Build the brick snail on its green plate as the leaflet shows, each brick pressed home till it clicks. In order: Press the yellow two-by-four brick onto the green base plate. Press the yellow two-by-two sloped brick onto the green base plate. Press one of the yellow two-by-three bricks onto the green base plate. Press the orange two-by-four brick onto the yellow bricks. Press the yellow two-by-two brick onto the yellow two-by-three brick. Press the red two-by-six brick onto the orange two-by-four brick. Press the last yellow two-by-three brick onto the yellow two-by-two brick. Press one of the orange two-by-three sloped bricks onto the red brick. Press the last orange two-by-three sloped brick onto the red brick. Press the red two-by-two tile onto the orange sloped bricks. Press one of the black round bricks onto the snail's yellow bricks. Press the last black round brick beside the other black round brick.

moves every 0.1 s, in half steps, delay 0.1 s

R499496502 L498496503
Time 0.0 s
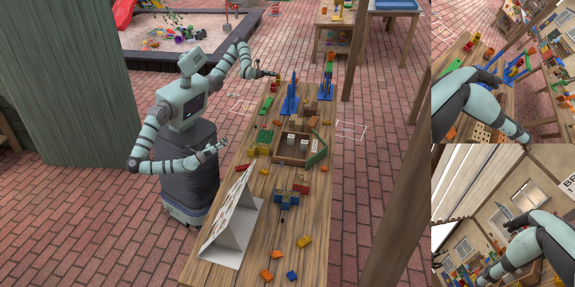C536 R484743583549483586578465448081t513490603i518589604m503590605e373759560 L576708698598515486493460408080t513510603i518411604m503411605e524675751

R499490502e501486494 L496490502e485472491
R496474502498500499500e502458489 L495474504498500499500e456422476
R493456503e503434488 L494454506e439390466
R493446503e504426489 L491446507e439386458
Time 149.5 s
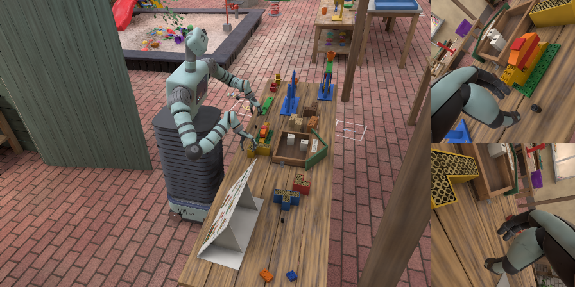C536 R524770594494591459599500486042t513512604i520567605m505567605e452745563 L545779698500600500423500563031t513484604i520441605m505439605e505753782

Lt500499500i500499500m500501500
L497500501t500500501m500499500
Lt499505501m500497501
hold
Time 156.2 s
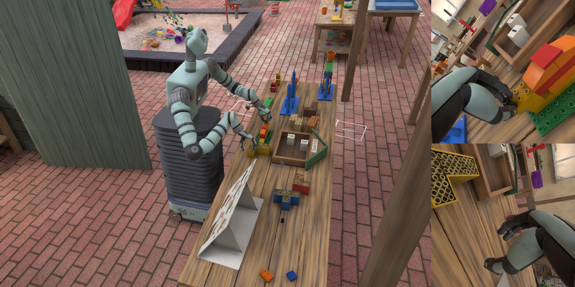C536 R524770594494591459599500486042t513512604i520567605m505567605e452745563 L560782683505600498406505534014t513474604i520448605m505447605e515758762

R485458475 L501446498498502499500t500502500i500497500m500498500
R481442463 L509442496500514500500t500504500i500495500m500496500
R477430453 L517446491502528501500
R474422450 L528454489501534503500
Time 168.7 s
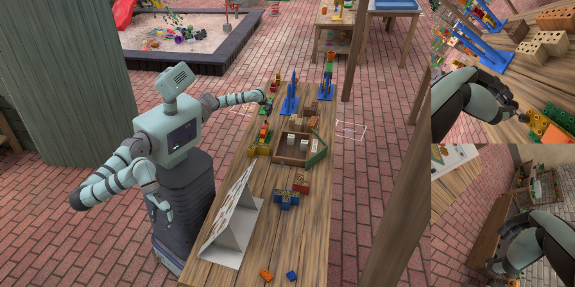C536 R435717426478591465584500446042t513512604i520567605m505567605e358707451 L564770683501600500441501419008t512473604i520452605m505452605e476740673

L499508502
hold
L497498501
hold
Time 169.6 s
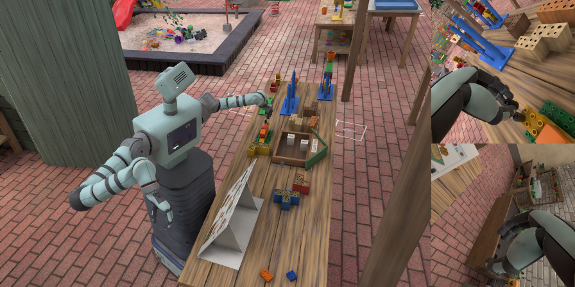C536 R435717426478591465584500446042t513512604i520567605m505567605e358707451 L565773682500600502442501419008t512473603i520452605m505452605e478742672

L496528502
L493516503
L496508502
L497504501
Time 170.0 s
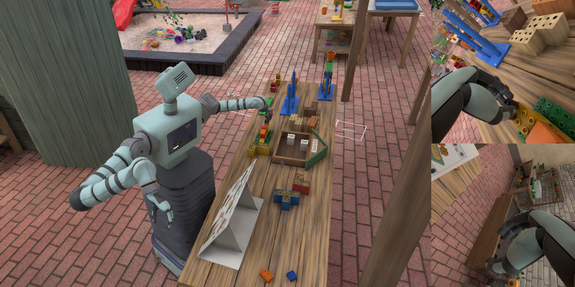C536 R435717426478591465584500446042t513512604i520567605m505567605e358707451 L564780683500600502442502419008t512473603i520452605m505452605e477744671

L498502499
hold
hold
L497498501497500498500
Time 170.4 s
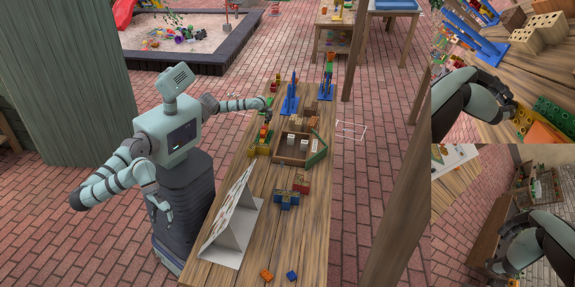C536 R435717426478591466584500446042t513512604i520567605m505567605e358707451 L564780682500600502442502419008t513473603i520452605m505452605e477744671

L496496502494500494500
L496498502
L497500501
L497502501
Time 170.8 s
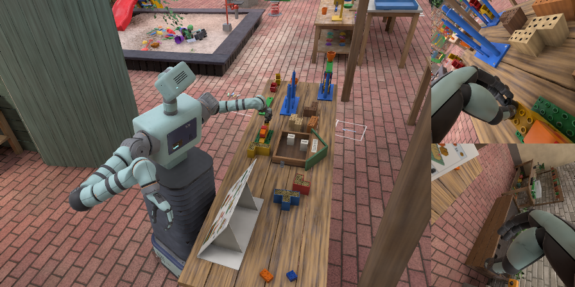C536 R435717426478591465584500446042t513512604i520567605m505567605e358707451 L564780682502600500442501419008t513473603i520452605m505452605e475744671

hold
L499500502
hold
hold
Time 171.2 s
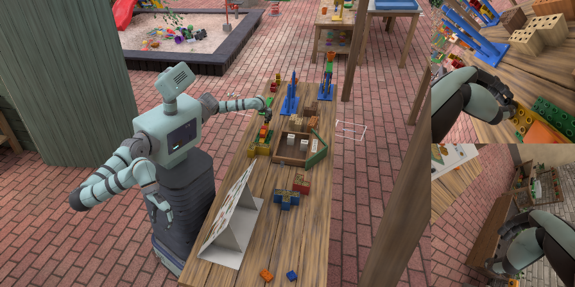C536 R435717426478591466584500446042t513512604i520567605m505567605e358707451 L564780682502600500442501419008t513473603i521452605m505452605e475744671

L497496501500500496500
L496494500500500493500
L497496501499500495500
L497500501
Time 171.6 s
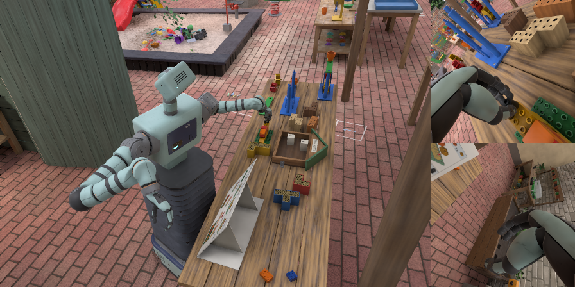C536 R435717426478591465584500446042t513512604i520567605m505567605e358707451 L564780682505600500442503419008t513473603i521452605m505452605e473745671

hold
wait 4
L497498501
Li498506498
hold
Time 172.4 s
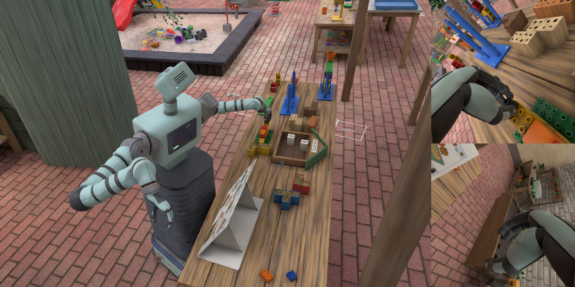C536 R435717426478591465584500446042t513512604i520567605m505567605e358707451 L563780682506600499442503419008t513473603i520452605m505452605e473745670

L500498500
hold
hold
L497502501
L497506501
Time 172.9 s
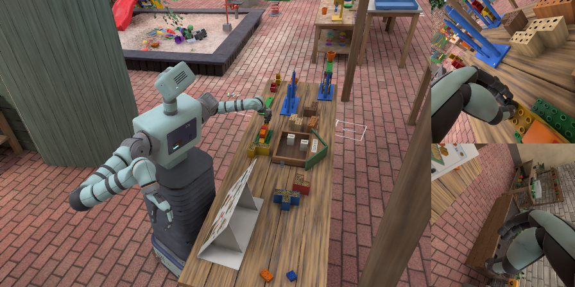C536 R435717426478591465584500446042t513512604i520567605m505567605e358707451 L564780682506600500442503419008t513473603i520452605m505452605e473745670

L500506500
L500506500
hold
hold
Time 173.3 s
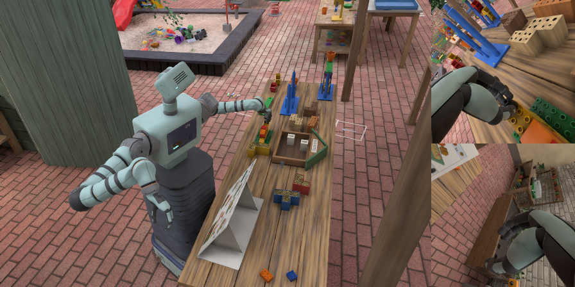C536 R435717426478591466584500446042t513512604i520567605m505567605e358707451 L563781682506600500442503419008t513473603i520452605m505452605e473746670

L497502501t500494499i499505499m500503499
Lt500498500i500502500m500501500
Lt500501500i500499500m500499500
Lt500501500m500499500
Lt500502500i500498500m500498500
L499494502t500503500i500498500m500497500
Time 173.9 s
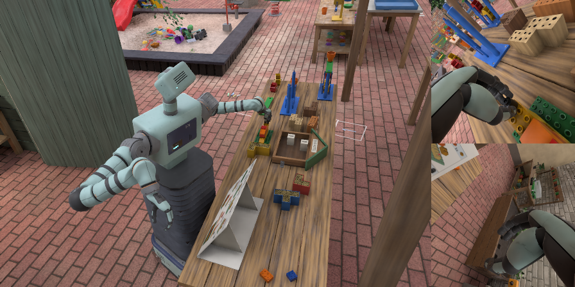C536 R435717426478591465584500446042t513512604i520567605m505567605e358707451 L563782682506600500442503419012t512474604i520450605m505450605e473746670

L497468501t500506500i500493500m500492500
L496440500t500503500i500496500m500495500
L491420492t500507501i500492500m500492500
L485406482t500512501i500489500m500489500
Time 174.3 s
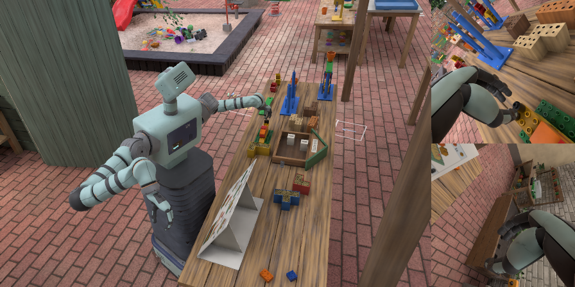C536 R435717426478591465584500446042t513512604i520567605m505567605e358707451 L562771681506600499442503419022t512479604i520444606m505443605e473742672

L478406470t500517501i500484500m500484500e503460523
L473416463t500516500i500484500m500484500e500458523
L472432465t501509500
L477450472
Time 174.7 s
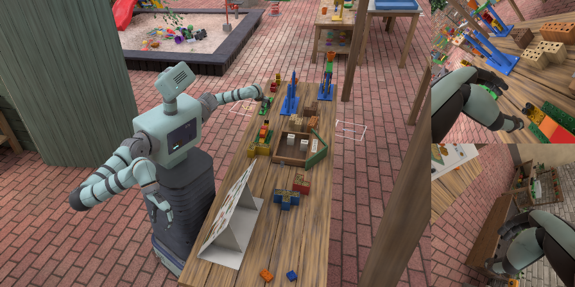C536 R435717426478591465584500446042t513512604i520567605m505567605e358707451 L557753674506600500442504419057t512496605i520426606m505426605e473734677

L488472486
hold
hold
hold
